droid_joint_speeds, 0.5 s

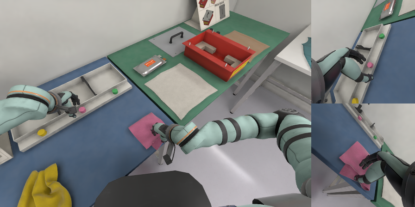R joints 47 46 -77 134 39 -86 91, 320 -50 33, 3 2 -100, 82 57 3, 29, tips 13 19 105, 20 60 105, 5 60 106. L joints 33 70 -35 133 69 -97 97, 425 265 133, 0 1 -100, -100 -9 0, 44, tips 12 -11 104, 20 -67 105, 5 -67 105. Torso joints 280. Base. Camera 113 -7 577, 57 -7 -82, -11 -99 1

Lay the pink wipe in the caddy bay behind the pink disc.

[0.34, 0.30, 0.20, 0.04, 0.54, 0.36, -0.49, 0.43, 0.000, -0.015, 0.000, 0.000, 0.015, -0.001, 0.000, 0.014, 0.000, 0.38, -0.66, -0.46, -0.02, 0.08, -0.92, 0.90, 0.46, 0.000, 0.000, 0.000, 0.000, 0.000, 0.000, 0.000, 0.000, 0.000, 0.000, 0.000, 0.000, 0.000]
